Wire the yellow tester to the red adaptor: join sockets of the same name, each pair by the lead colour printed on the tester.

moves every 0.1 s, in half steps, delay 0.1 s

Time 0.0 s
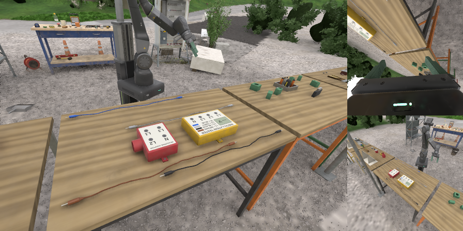C534 R543564537554573458515541590110e435475546

hold
B502500495
B508501484
B516502468
B523502454
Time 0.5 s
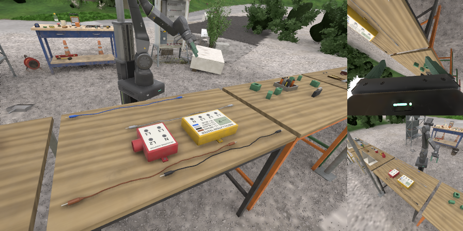C534 R543564533553573456518541590110e436475545

B529503442
B532503435
B533503432
B533502432
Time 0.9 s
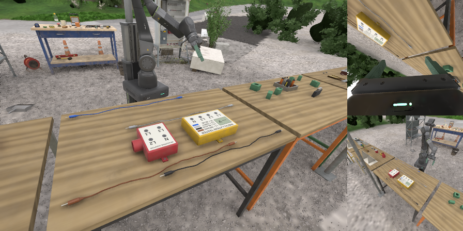C534 R548564506544573448534541585110e443475539

B531502436
B531499438
B524499453
B516502473
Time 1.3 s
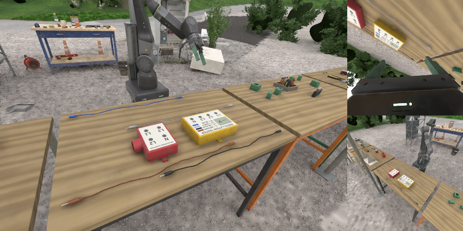C534 R544564479534573441549540577110e455474530

B507505490
R479480540
hold
hold
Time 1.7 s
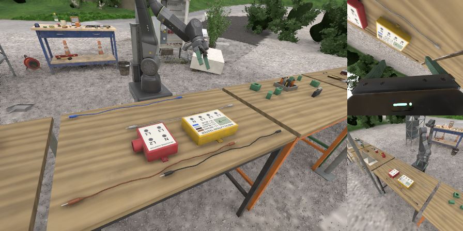C534 R545564472532573440551541576110e452474525

hold
hold
hold
hold
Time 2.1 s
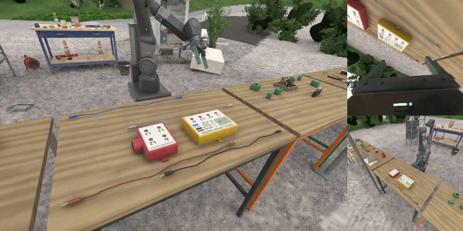C534 R545564472531573440551540576110e452474526

hold
hold
R502502504 B500500500
R502510504e485510504
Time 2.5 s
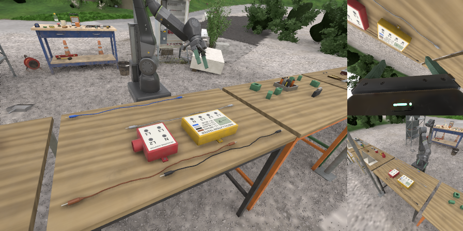C534 R545564473531573439551541576110e453474526

R502524504e485524504
R500540504e487538505
R502550504e491542505
R502552504e491542505
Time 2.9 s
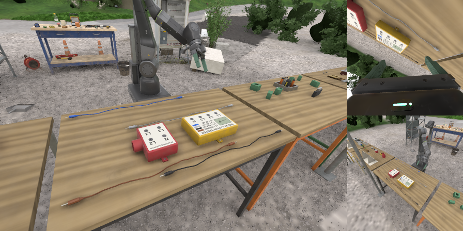C534 R545570473531573439551541576110e453479526

R502548504e489542505
R502542502e485542504
R500540504e485542504
R500540504e485542504
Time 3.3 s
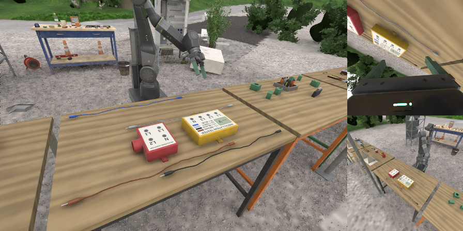C534 R545580473531573439551541576110e454488526

R502534504e481542504
R502518504e479534506
hold
hold
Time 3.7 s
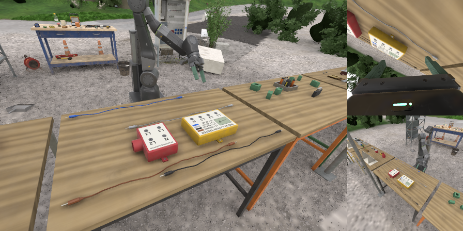C534 R544585473531573439551541576110e452496526

hold
R502504502
R502504502500500500460
R497502490498504498460
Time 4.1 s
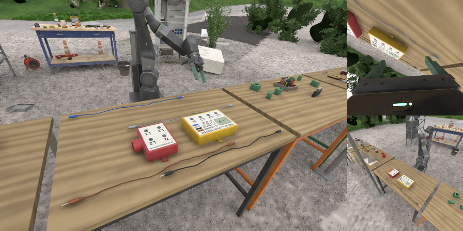C534 R545585472531573439551541576110e452496526

R491502469498512496460
R482502448498522496500
R474498427495530493460
R467498418495532491460
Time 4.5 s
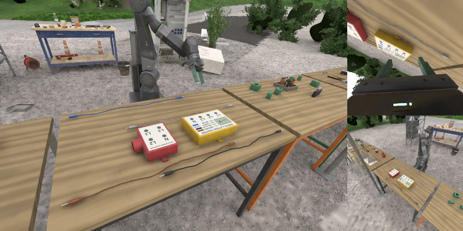C534 R541585463526572435561540568061e454496527

R459498415495534491475
R453498416495534491500
R447500418493534491500
R441498419493534491500
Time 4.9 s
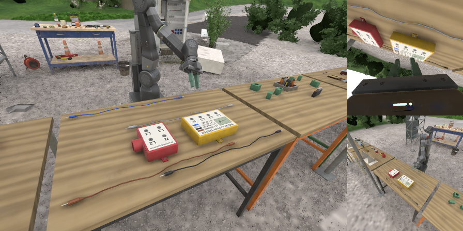C534 R532585444514568428579537549028e459496527

R434498420495534493500
R428500424495534493500
R424500427493532491500
R419502433493532491500
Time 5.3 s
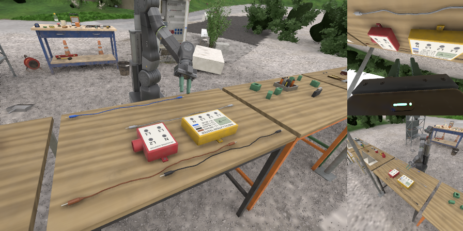C534 R517584426499565424591533527028e464495525

R414502438495532493500
R410504444495532493500
R407506447495532493500
R405506453494532495500
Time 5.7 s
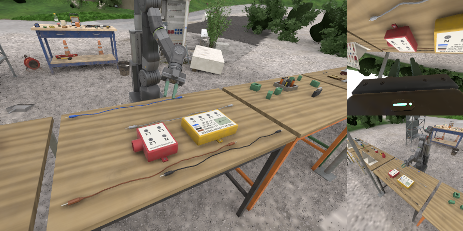C534 R497585412485563424596528503028e467496521

R402506459494530495500
R399510465495530493500
R397512470495530493500
R396514476494530495500
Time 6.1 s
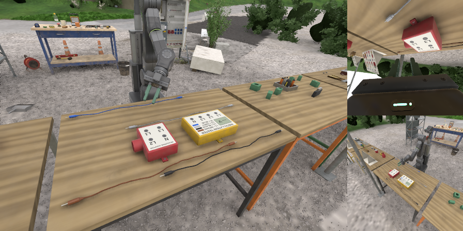C534 R475587402471562427595522480028e469496516

R395514482496528496500
R395516488497528494500
R394518494495528493500
R395518500494528495500
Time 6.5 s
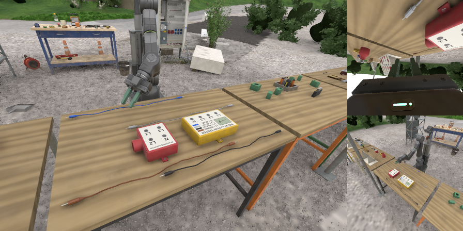C534 R452590398459562433590517460028e468496510

R395522506496528496500
R396524511497526494500
R398524517497526494500
R399526523497526494500
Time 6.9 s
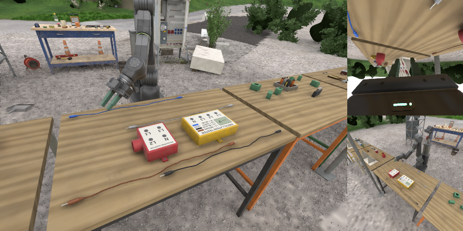C534 R428595399449562441581512442028e464497504

R400530527496526496500
R402532533496526496500
R405532538497526494500
R407534542497526494500
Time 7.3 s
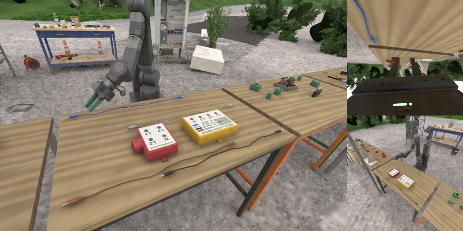C534 R406602405441563450568507427028e458499499

R408536546497524494500
R416538549497522494500
R424536550496522496500
R439532544498518496500
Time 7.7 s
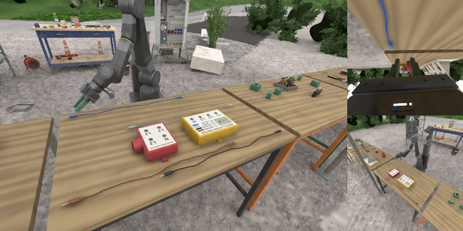C534 R386609415436566460554501416028e449501495

R456524533498514498500
R477514522
R493506509500504500500
hold
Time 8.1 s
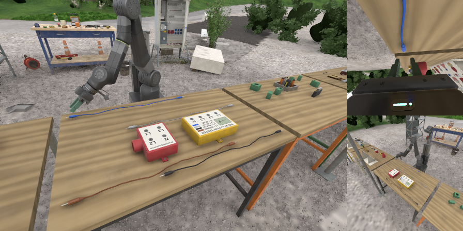C534 R378614421434566465547500412028e443502493

R502500502
hold
R500512504
R496532504
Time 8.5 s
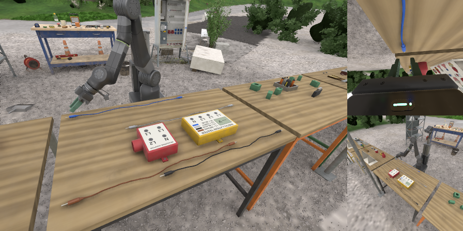C534 R378614420434566465546500411028e444502493

R496542504
R498540504
R500532504
R502520504
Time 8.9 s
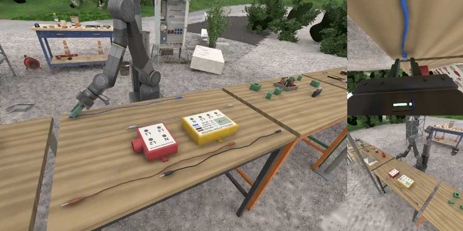C534 R377622420434566465546500411028e438505488

R502514504
R502512504
hold
hold
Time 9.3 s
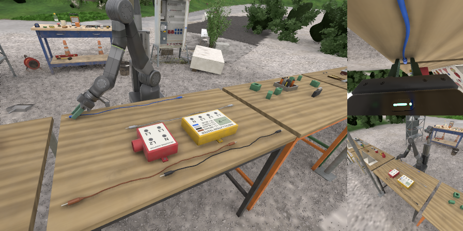C534 R377624421433566465546500411028e436507486

R500506502
R500504502500500498472
R500502502
hold
hold
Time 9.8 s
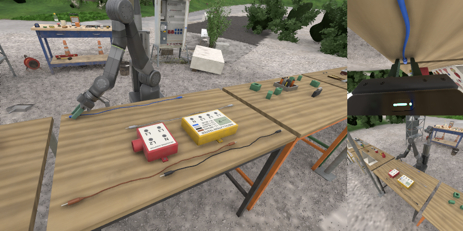C534 R377624421434566465546500411023e436507486

hold
hold
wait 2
R504478502496500498500
R510454499492502495500
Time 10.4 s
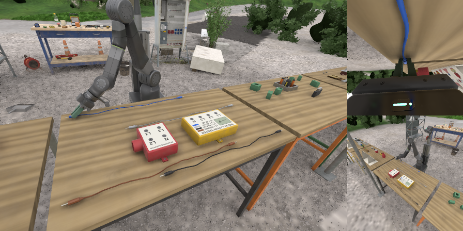C534 R377624421434566465546500411011e436507486

R525438495483506490500
R538434488474508483500
R546438487470508479500
R552448484472508477500
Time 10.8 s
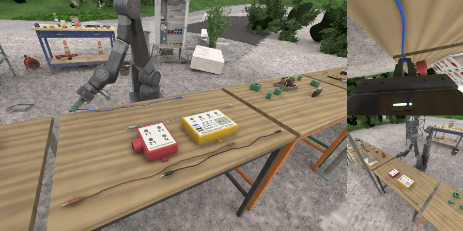C534 R382612419438567460542485411011e445501496

R559456480472510477500
R563462479475510475500
R565466479475508473500
R567470479477508473500
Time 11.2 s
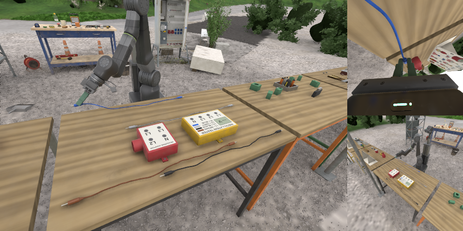C534 R394601414447568450531460414011e454498505

R569474479479510472500
R571476478479510470500
R573480478481510470500
R575480476481510468500
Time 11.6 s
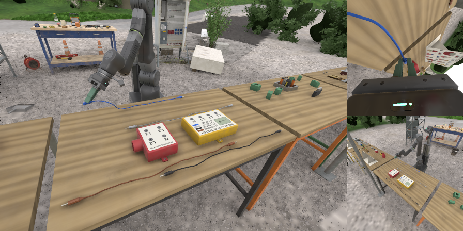C534 R409595408458569441514441421011e460496511

R577484476483510468500
R577488478485510468500
R579488477488510466500
R579490477488510464500
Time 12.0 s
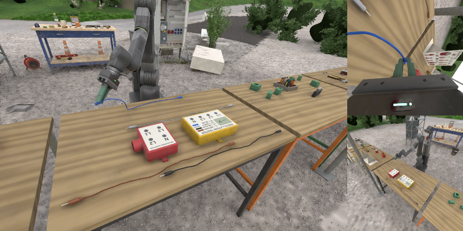C534 R425590403470570435492430429011e463496515

R581494479490510465500
R581496479492510465500
R583496477494510465500
R581498477496512465500
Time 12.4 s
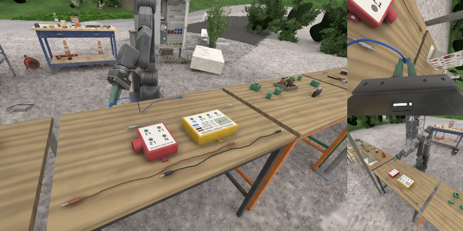C534 R442588397484571432467431436011e465496515

R581500479498512466500
R581502481498510464500
R581502481500510464500
R579504479502512466500
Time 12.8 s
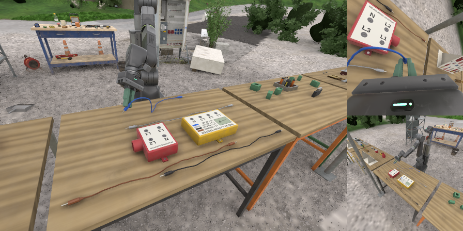C534 R460587391497572431444441441011e466496512

R579508481504512466500
R576510482506512464500
R574512482508512465500
R572516482508512467500
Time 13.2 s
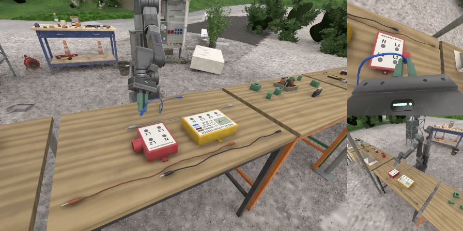C534 R476589386510573432426460446011e469497507

R570520486510512467500
R564524487512512467500
R555530490513512469500
R545534493513510473500
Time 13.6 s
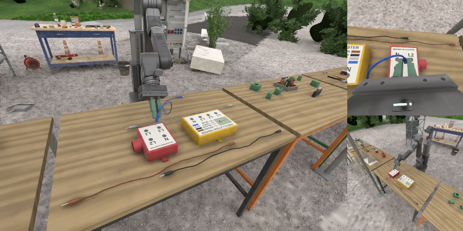C534 R491593381522574436414485452011e472499499

R529534495508506483500
R516534500
R508520503
R504506502500502500500
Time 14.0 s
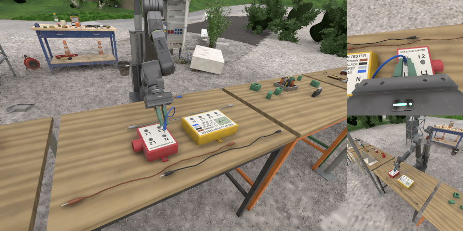C534 R498600380529574440410500456011e475501492

hold
hold
hold
hold
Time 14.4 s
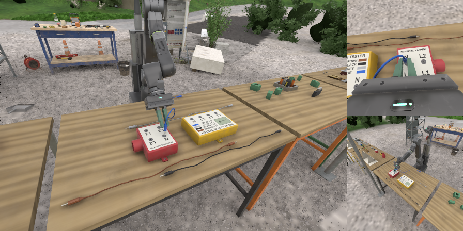C534 R498601379529574440410500457011e475501492

R501500506
R503500508
hold
hold
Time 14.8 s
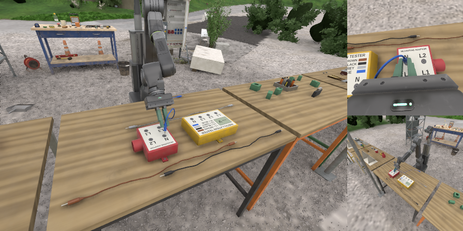C534 R498601380529574440410500457011e475501492

hold
R500504498
R499506494
R498506496
R500506502
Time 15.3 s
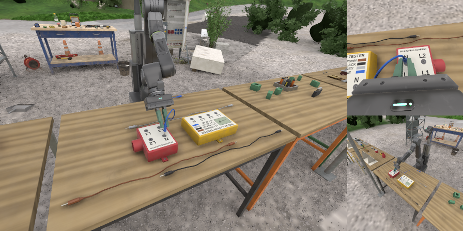C534 R498602379529574440410500457011e475501491

R502508504
R502512504
R502512502
R504510502
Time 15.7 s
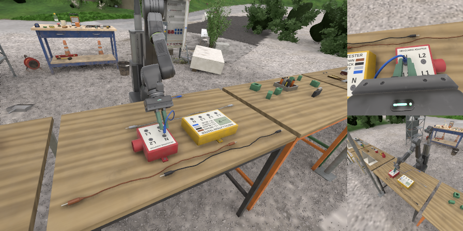C534 R497604379529574440410500457011e475502490

hold
hold
hold
R502510502
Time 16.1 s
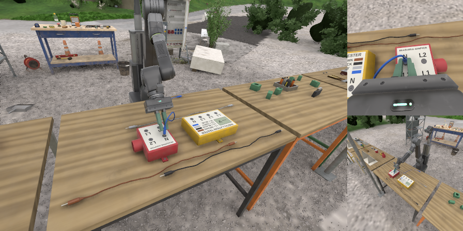C534 R497605379529574440410500457011e476502489

R502516502
R502520502
R502520502
R502524502
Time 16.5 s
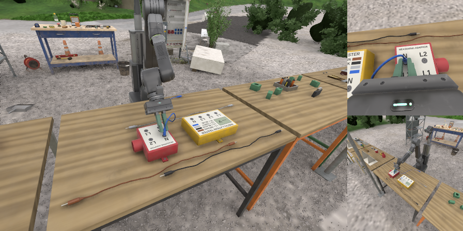C534 R497607379529574439410500457011e476503488

R504526502
R504522502
hold
R504512504
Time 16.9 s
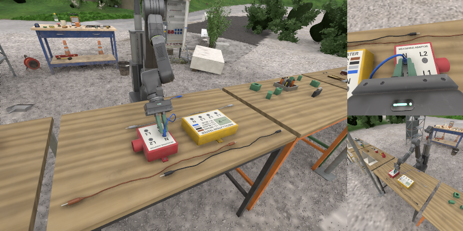C534 R497608379530573438410500457011e476503487

R502504504
R502500504
hold
hold
